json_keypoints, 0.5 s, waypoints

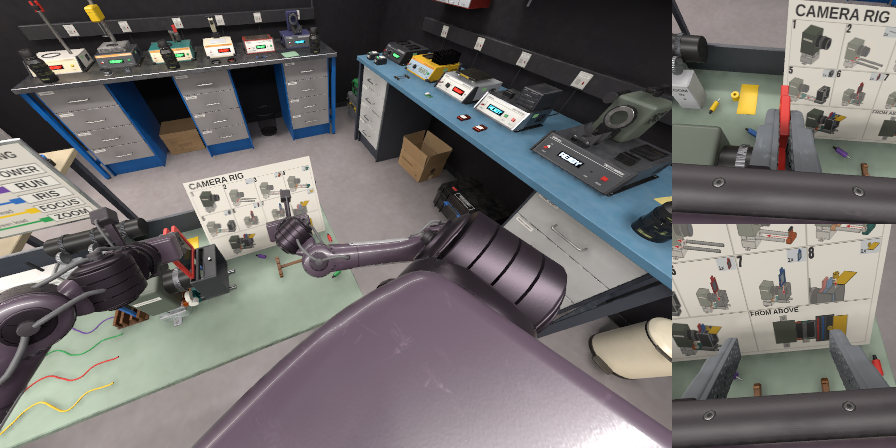R 520 -267 208, 70 -32 -64, -43 -90 -3, 76. L 594 -2 320, 75 -34 -57, -43 -90 -2, 7. Base. Camera 108 -56 744, 43 -45 -78, -72 -69 0
{"right": {"points": [436.1, -229.5, 284.8, 541.1, -224.2, 209.7, 499.8, -310.6, 206.9]}, "left": {"points": [504.1, 38.7, 388.3, 588.0, -14.2, 319.4, 599.7, 10.6, 320.0]}, "base": [0.0, 0.0, 0.000]}

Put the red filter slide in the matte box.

{"right": {"points": [436.2, -229.9, 285.8, 541.0, -223.8, 210.5, 500.3, -310.5, 207.8]}, "left": {"points": [504.6, 40.1, 377.5, 590.0, -9.6, 308.7, 598.7, 8.7, 309.1]}, "base": [0.0, -0.1, 0.000]}
